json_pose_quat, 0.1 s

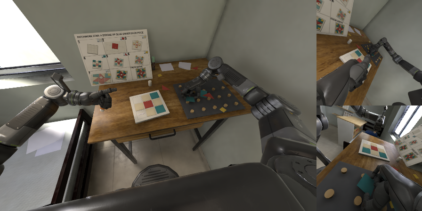R 453 -277 987, -28 8 -96, 15 99 4, 28, tips 16 17 107, 16 77 108, 6 43 74, -10 40 66, -22 39 59. L 373 133 1109, -71 -68 -17, -70 68 20, 0, tips 54 -100 78, 23 -47 56, 6 -37 55, -12 -35 50, -28 -39 63. Base. Head -10 52. Camera 66 -13 1472, 60 -11 -79, -17 -98 0
{"right": {"position": [0.453, -0.277, 0.987], "rotation": [0.145, -0.071, -0.986, -0.030], "gripper": 0.028, "thumb": [0.016, 0.017, 0.107], "index": [0.016, 0.077, 0.108], "middle": [0.006, 0.043, 0.074], "ring": [-0.010, 0.040, 0.066], "little": [-0.022, 0.039, 0.059]}, "left": {"position": [0.373, 0.133, 1.109], "rotation": [0.621, 0.358, -0.674, 0.178], "gripper": 0.000, "thumb": [0.054, -0.100, 0.078], "index": [0.023, -0.047, 0.056], "middle": [0.006, -0.037, 0.055], "ring": [-0.012, -0.035, 0.050], "little": [-0.028, -0.039, 0.063]}, "base": [0.000, 0.000, 0.000], "head": [-0.176, 0.908]}

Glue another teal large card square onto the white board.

{"right": {"position": [0.453, -0.277, 0.990], "gripper": 0.013, "thumb": [0.016, 0.021, 0.106], "index": [0.017, 0.072, 0.107], "middle": [0.006, 0.043, 0.071], "ring": [-0.010, 0.040, 0.063], "little": [-0.021, 0.039, 0.057]}, "left": {"position": [0.373, 0.133, 1.108], "index": [0.023, -0.049, 0.055], "middle": [0.005, -0.041, 0.054], "ring": [-0.012, -0.037, 0.048], "little": [-0.028, -0.040, 0.061]}, "head": [-0.174, 0.905]}
